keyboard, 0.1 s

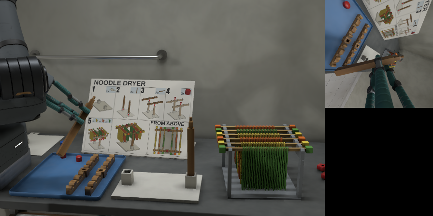R -264 361 1258, 72 65 22, 11 -42 90, 30. Base. Camera 581, -1 26 97, 100 2 0

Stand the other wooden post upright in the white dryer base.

> d13 r4 s6 i2 e2 l3 x28
